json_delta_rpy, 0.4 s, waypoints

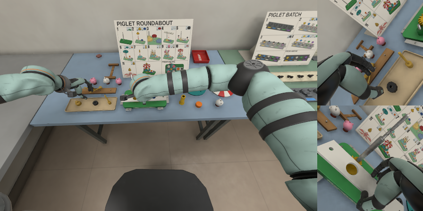R 507 80 65, -3 4 -100, 100 5 -2, 22, tips 14 15 91, 14 62 91, 5 37 53. L 511 352 92, 0 0 -100, -99 13 0, 35, tips 13 -15 104, 20 -63 105, 5 -64 105. Base. Head 1 46. Camera 170 4 518, 54 1 -84, 2 -100 0

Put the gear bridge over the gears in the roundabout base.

{"right": {"position": {"x": 1.4, "y": 0.5, "z": 8.4}, "rotation": {"roll": 0.1, "pitch": -0.3, "yaw": 0.0}, "grip": 0.09, "thumb": {"thumb_x": 0.8, "thumb_y": 12.0, "thumb_z": -3.4}, "index": {"index_x": 1.7, "index_y": -11.6, "index_z": -4.1}, "middle": {"middle_x": 0.0, "middle_y": 0.0, "middle_z": -0.1}}, "left": {"position": {"x": -0.1, "y": -0.1, "z": 0.0}, "thumb": {"thumb_x": 0.2, "thumb_y": 0.1, "thumb_z": 0.0}, "index": {"index_x": 0.0, "index_y": -0.4, "index_z": -0.3}, "middle": {"middle_x": 0.0, "middle_y": 0.7, "middle_z": -0.3}}, "base": {"forward": 0.1, "left": 0.7, "turn_left": 0.0}}
